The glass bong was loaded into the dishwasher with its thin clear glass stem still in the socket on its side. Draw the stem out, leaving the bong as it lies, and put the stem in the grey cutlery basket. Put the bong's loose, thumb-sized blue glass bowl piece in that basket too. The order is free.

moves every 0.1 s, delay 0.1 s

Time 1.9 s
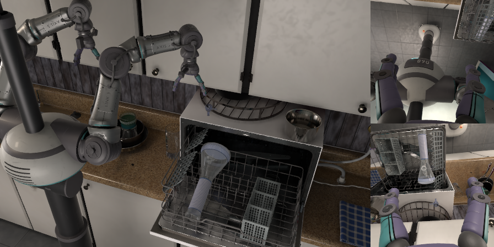C536 R505642480500600500406500534083t500450596i508549597m492549597e452611465 L426627494500600500594500466083t500550596i508451597m492451597e377610486

hold
R501503505501502499500t500504500i500496500m500496500
R503508513502505498500t500507500i500493500m500493500
R505514522503507498500t500510500i500490500m500490500
R507519531504510497500t500511500i500490500m500490500
R508522536506512495500t500509500i500489500m500489500
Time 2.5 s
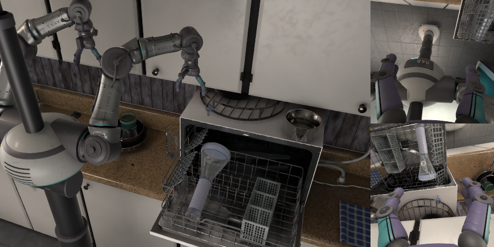C536 R506647487503600503409501542071t500458596i508541597m492541597e453613467 L426627494500600500594500466083t500550596i508451597m492451597e377610486

R509524539506513495500t500507500i500489500m500489500
R509524540506514495500t500506500i500489500m500489500e505520521
R509525540506514495500t500505500i500495500m500495500e505522521
R509525540506513495500t500506500i500496500m500496500e506523519
R509525540506513495500t500507500i500496500m500496500
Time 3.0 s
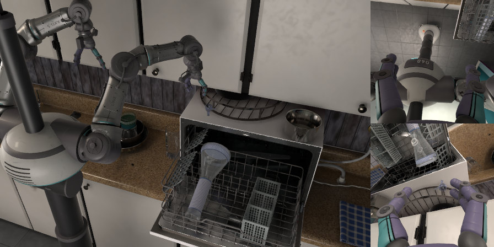C536 R511660509514598512423503564048t500468597i508528597m492528597e456622477 L426627494500600500594500466083t500550596i508451597m492451597e377610486

R509526540507514494500t500501500i500495499m500495499
R510527538507514494500t500516496i500483496m500483496
R511529532506514495500t500498500i500499500m500499500
R511531524506513496500t500501500
R510528516505510496500t500498501i500506502m500506502
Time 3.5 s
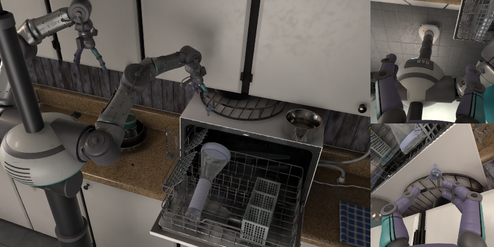C536 R518677529528594518444501583034t500475596i508520596m492520596e462639486 L426627494500600500594500466083t500550596i508451597m492451597e377610486

R508522509503508497500t500499500i500504500m500504500
R504514504502505498500i500502500m500502500
Rt500499500
hold
R500499499
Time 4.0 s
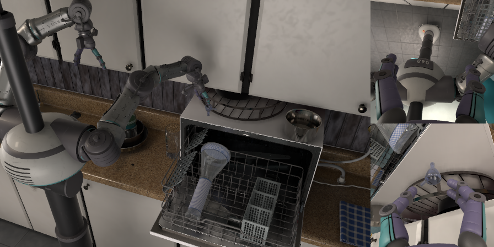C536 R520683532533593519450500587038t500475596i508524597m492524597e464644488 L426627494500600500594500466083t500550596i508451597m492451597e377610486

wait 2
R502507501t500501500i500499500m500499500
R505514503t500502500i500498500m500498500
R507517504t500503500
R507517504t500508499i500494499m500494499
R506516504t500501500i500499500m500499500
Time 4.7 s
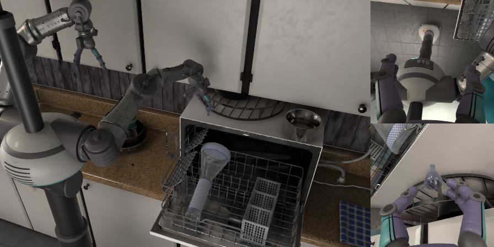C536 R522688533533593518450500587036t500476596i508523597m492523597e467647488 L426627494500600500594500466083t500550596i508451597m492451597e377610486

R504513503
R502507501
Rt500499500
hold
Rt500502500i500498500m500498500
Rt500505500i500495500m500495500
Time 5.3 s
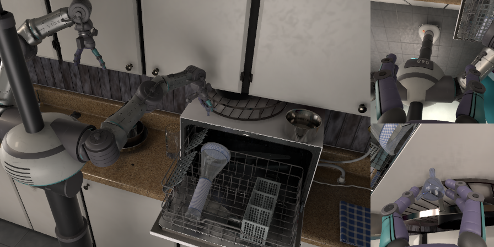C536 R524693534533593519450500587032t500478596i508521597m492521597e471652487 L426627494500600500594500466083t500550596i508451597m492451597e377610486

Rt500505500
Rt500505500i500495500m500495500
Rt500505500i500495500m500495500
Rt500501500i500495500m500497500
Ri500495500m500499500
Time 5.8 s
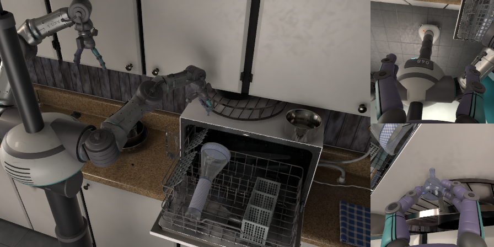C536 R524693534533593519450500587023t500483596i508516597m492517597e470652487 L426627494500600500594500466083t500550596i508451597m492451597e377610486

Rt500505499i500497499m500496499
Rt500512496i500495498m500493498
Rt500513495i500494497m500492497
Rt500512496
Ri500492497m500490497
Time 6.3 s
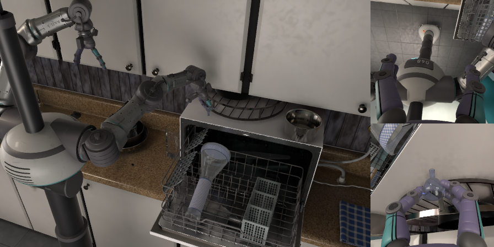C536 R524693534533593519450500587020t500485596i508514597m492517597e470652487 L426627494500600500594500466083t500550596i508451597m492451597e377610486

Rt500510497i500492498
hold
hold
R500488498
R501476496500499500500
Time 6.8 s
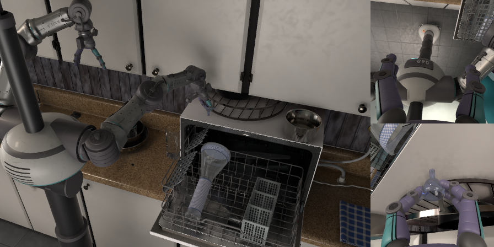C536 R524693534533593519450500587020t500484596i508514597m492516597e470652487 L426627494500600500594500466083t500550596i508451597m492451597e377610486

R504466489499498500500
R508464481498497501500
R515475468497495501500e498479493
R520490456495492501500
R521498451494491500500
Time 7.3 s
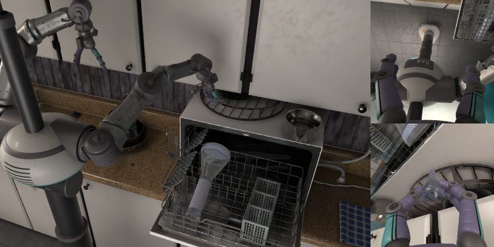C536 R530678521530594517443503582019t500485596i508513596m492516597e470641483 L426627494500600500594500466083t500550596i508451597m492451597e377610486

R521500450494491500500
R522500450494491501500
R522500450494490501500
R522499450494490501500
R522499450494490501500
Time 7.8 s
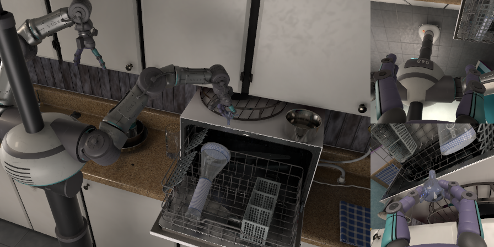C536 R542679494526596512429511570019t500485596i508513596m492516597e477633474 L426627494500600500594500466083t500550596i508451597m492451597e377610486

R522499451494491500500
R522500451494491500500e520502479
R522500451494490501500
R522500450494490501500
R522499450494491500500
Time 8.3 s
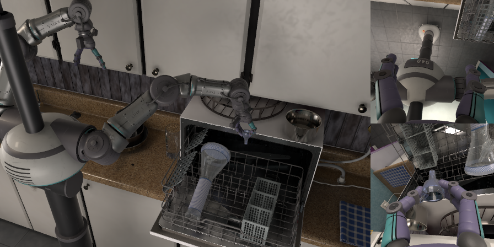C536 R552679470523597506419516556019t500485596i508513596m492516597e486633464 L426627494500600500594500466083t500550596i508451597m492451597e377610486

R521499451494491500500
R520499453494491501500
R519500459495492501500
R514500469496494500500e522541457
R506499482497497500500i500495498e512533470
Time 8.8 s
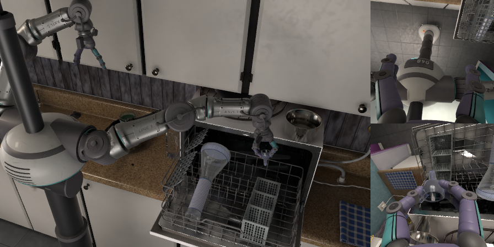C536 R564679444521598500410520540019t500485596i508513596m492516597e500647441 L426627494500600500594500466083t500550596i508451597m492451597e377610486

Re504514487
R499499500500500499500e501503496 Le501501499
hold
hold
L500499499
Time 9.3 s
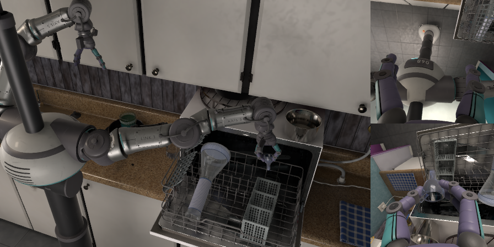C536 R564679442522598498410521539019t500485596i508513596m492516597e501651437 L426627495500600500594500466083t500550596i508451597m492451597e377610486

hold
R499499500
hold
hold
L500501500
R500504499e499501503 L500504500e500504501
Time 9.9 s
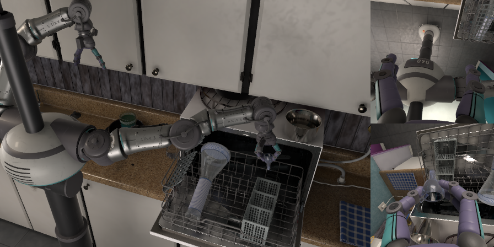C536 R564678442522598499410521539019t500485596i508513596m492516597e501652437 L426627494500600500594500466083t500550596i508451597m492451597e377610486

R500509500e499507503 L499509500e500510500
R499514500e500514501 L499514500e500515500
R499518500e500520499 L500518500e500519500
R499523500e501526497 L500523499e498520501
R499526500e502530495 L499526499e496520502
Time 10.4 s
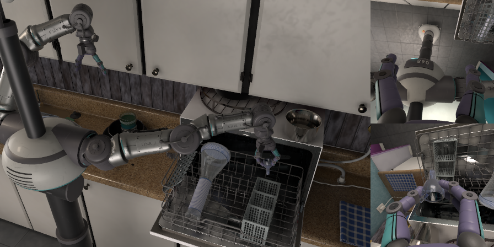C536 R564686442522598499410521539019t500485596i508513596m492516597e501661437 L426634494500600500594500466083t500550596i508451597m492451597e377618487

R499525500e501527496 L499524500e497520501
R499521500e500522499 L499522500e500521500
R500520499e500520501 L500521500e501522500
R500520500e500521501 L500521500e500521500
R499520500e500520500 L500519500e500520500
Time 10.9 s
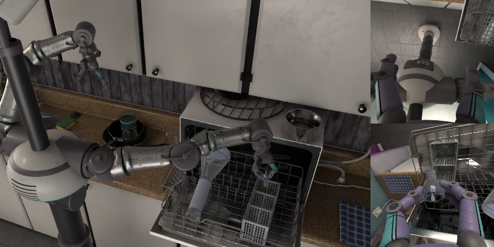C536 R564699442522598499410521539019t500485596i508513596m492516597e502674436 L426647494500600500594500466083t500550596i508451597m492451597e376629487

R499520500e500520499 L499520500e500520500
R499521499e500521500 L499521500e500521500
R500521500e500522500 L499521500e500522500
R500521500e500521500 L500521500e500522500
R499521500e500521500 L500521500e500521500
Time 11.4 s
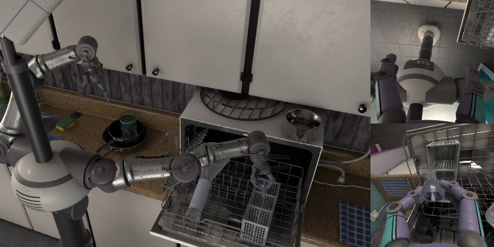C536 R564709442522598499410521539019t500485596i508513596m492516597e502683436 L426657494500600500594500466083t500550596i508451597m492451597e376639487

R499520500e500521500 L500521500e500521500
R499519500e500519501 L499520499e500521500
R500521500e500521501 L499521499e500521500
R500521500e500521501 L500521500e500521500
R500520500e500520500 L500520500e501521500
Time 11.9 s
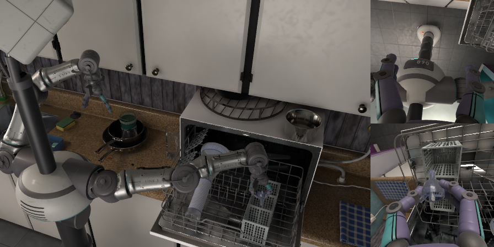C536 R564722442522598499410521539019t500485596i508513596m492516597e502697436 L426670494500600500594500466083t500550596i508451597m492451597e376652487

R499519500e500519500 L500519500e501521500
R499517499e499517502 L499517500e502521499
R499513500e498510506 L499513500e503520498
R500508500e499505505 L500508500e503513499
L500503500
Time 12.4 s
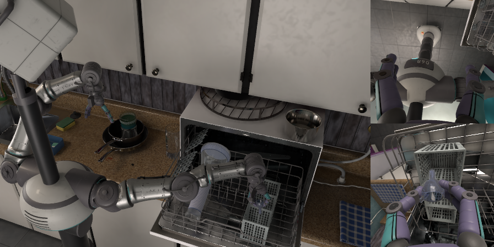C536 R564731442522598499410521539019t500485596i508513596m492516597e501704437 L426679494500600500594500466083t500550596i508451597m492451597e377663486

hold
hold
hold
hold
R500501500e498491506
R500509500e495480518
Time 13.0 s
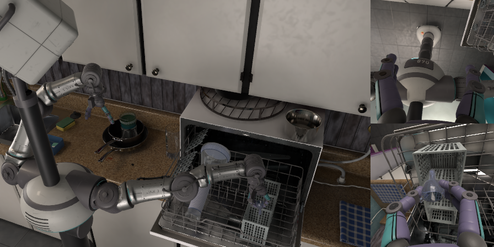C536 R564731442522598499410521539019t500485596i508513596m492516597e501702438 L426679494500600500594500466083t500550596i508451597m492451597e377663486

R500518498499499500500e494482519
R500528498e498496512
R502534495
R502537496
R501537497
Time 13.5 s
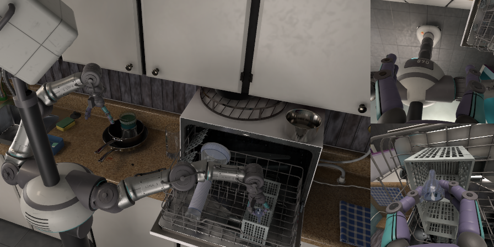C536 R565744441522598498410521538019t500485596i508513596m492516597e500701444 L426679494500600500594500466083t500550596i508451597m492451597e377663486

R500534499
R500530500t500511496i500496499
R500524500
R500517500
R500508500
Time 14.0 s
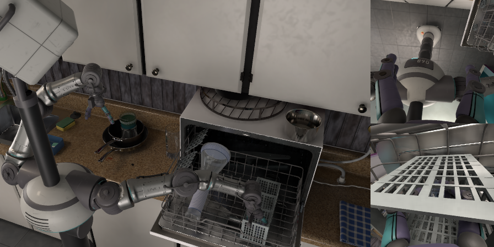C536 R565759441522598498410521538019t500485596i508513596m492516597e501707445 L426679494500600500594500466083t500550596i508451597m492451597e377663486

hold
hold
Rt500508497i500496499m500492498
Rt500503499i500499499m500497499
Rt500499500i500501500m500501500
hold
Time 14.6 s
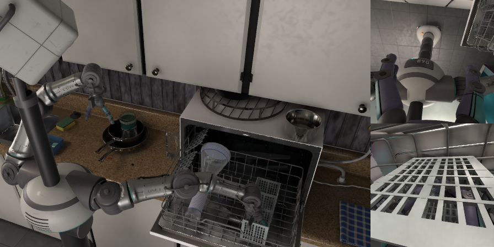C536 R565762441522598498410521538020t500484596i508514596m492517597e501708444 L426679494500600500594500466083t500550596i508451597m492451597e377663486

Rt500499500i500501500m500501500
Rt500499500i500501500m500501500
Rt500497500i500503500m500503500
Rt500497500i500503500
Ri500504500
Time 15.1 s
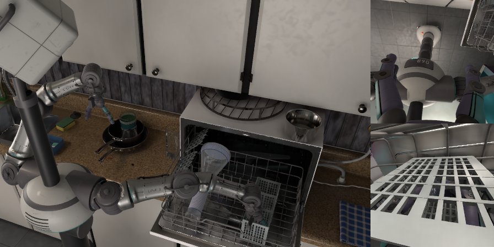C536 R565762441522598498410521538025t500482596i508516596m492519597e501708444 L426679494500600500594500466083t500550596i508451597m492451597e377663486

Rm500500499
hold
hold
hold
R499496500m500500501e500496501 L499495500e499495500
R499488500e500488501 L499488500e499487500
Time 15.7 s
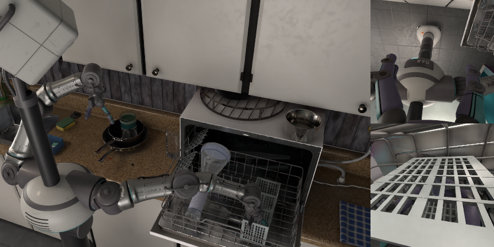C536 R565761441522598498410521538028t500480596i508519597m492520596e501708445 L426679494500600500594500466083t500550596i508451597m492451597e377662486

R500480500e500481500 L500480500e501481499
R500474500e500477500 L500474500e504480499
R500474499e500476500 L500474500e504480499
R500477500e500478500 L500478500e501479499
R499479500e500479500 L500479500e499479500
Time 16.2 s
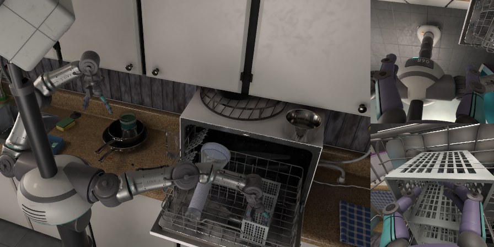C536 R565748441522598498410521538028t500480596i508519597m492520597e501696445 L426666494500600500594500466083t500550596i508451597m492451597e378651486

R499480500e500479500 L499479500e499479500
R500483500e500482500 L499483500e497479501
R500490500e501488500 L500490500e495483502
Re500495500
hold
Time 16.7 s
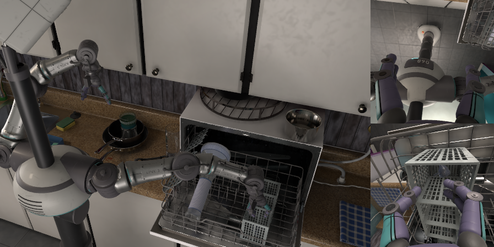C536 R565742441522598498410521538028t500480596i508519596m492520597e501688445 L426659494500600500594500466083t500550596i508451597m492451597e377642486

hold
hold
R499497500501500500500
R498487501501501500500
R496478503502503501500
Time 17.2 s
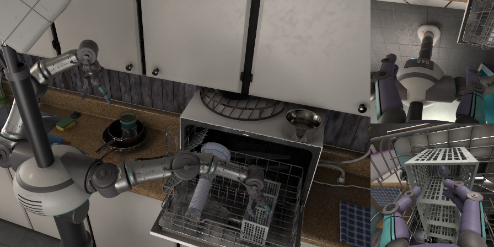C536 R565741441522598499410520538028t500480596i508519596m492520597e501688445 L426659494500600500594500466083t500550596i508451597m492451597e377642486

R491478507505507503500
R485484510508511505500
R482488512510514506500
R481489513511515506500
R481489514511515506500
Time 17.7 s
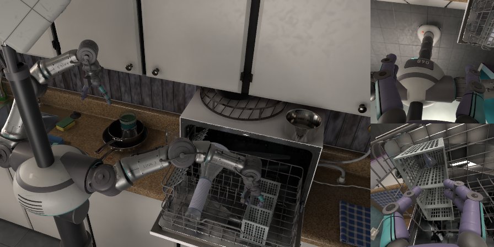C536 R557731446514599510419506558028t500480596i508519596m492520597e497675448 L426659494500600500594500466083t500550596i508451597m492451597e377642486

R481490514510515506500e490482509
R480490514510515506500e490483509
R480490514511515506500
R481490514511514507500
R481490513510514507500
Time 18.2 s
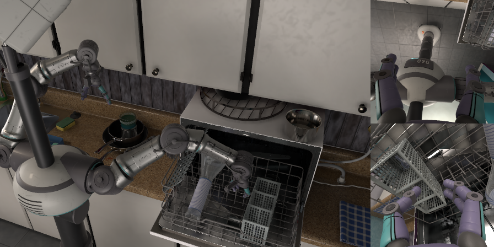C536 R547726454508596526439484577028t500480596i508519596m492520597e492665451 L426659494500600500594500466083t500550596i508451597m492451597e377643486

R481491513510515506500
R480491514511515506500
R480490514511515506500
R481490513511515506500
R481491513510514506500e486486503
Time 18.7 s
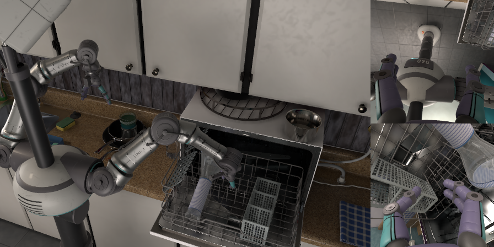C536 R536721462507590543465462586028t500480596i508519596m492520597e485656451 L426659494500600500594500466083t500550596i508451597m492451597e377643486

R480491514510514506500e486486504
R480490514511515506500e485486501
R480490514511515506500
R480491513511514506500 L499500499
R481491513511514506500
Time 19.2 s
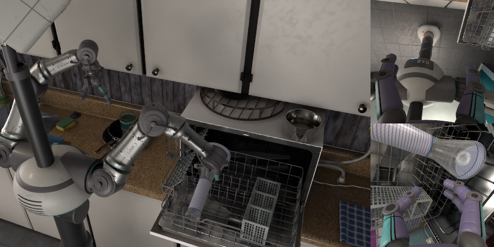C536 R526716470511581558494443582028t500480596i508519596m492520597e476648452 L426659494500600500594500466083t500550596i508451597m492451597e377642486

R482491514510515507500
R483493515510515507500e484492506
R488499515511515506500e490498511
R494505516511514506500e498502508
R500510516510514506500
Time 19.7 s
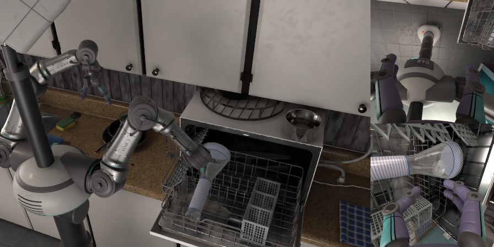C536 R519714478519570568522429567028t500480596i508519596m492520597e470645454 L426659494500600500594500466083t500550596i508451597m492451597e377642486

R504512515509513505500
R504511512507510504500
R503508509505507503500
R502504505503504501500
hold
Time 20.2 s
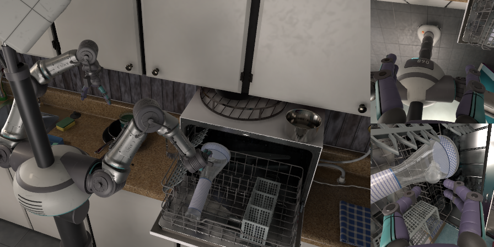C536 R520719484527564572537424553028t500480596i508519596m492520597e474648454 L426659494500600500594500466083t500550596i508451597m492451597e377642486

R500500500
hold
R500500501t500499500i500501500m500501500
R501503504
R502507508501500500500
R502508510
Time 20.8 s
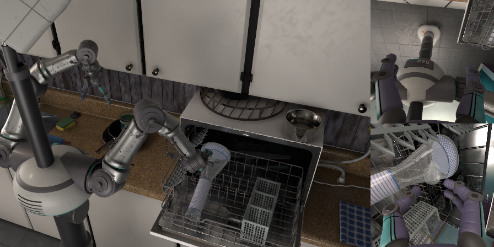C536 R521720485527563572537424553030t500479596i508520597m492520597e475649455 L426659494500600500594500466083t500550596i508451597m492451597e377642486

R502508511
R502508511
R502507509501499500500
R502504505
hold
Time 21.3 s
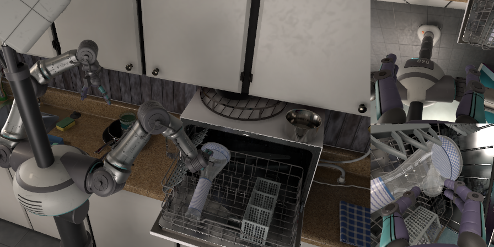C536 R522724491527562574537423552030t500479596i508520596m492520597e478653458 L426659494500600500594500466083t500550596i508451597m492451597e377642486

hold
Rt500502500i500499500m500498500
Rt500505500i500495500m500494500
Rt500505500
Rt500505500m500494500
Rt500505500i500495500m500494500
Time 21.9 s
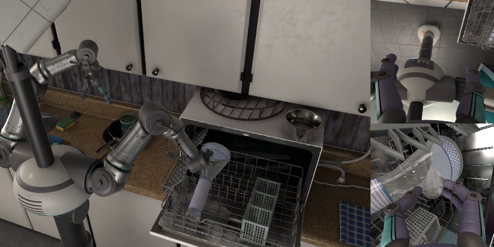C536 R522724491526562574537423552022t500483596i508517597m492516597e478653458 L426659494500600500594500466083t500550596i508451597m492451597e377642486

Rt500501500m500499500
Ri500496500m500499499
Rt500500499
Rt500508498i500497499m500493498
Rt500514495i500494498m500489497
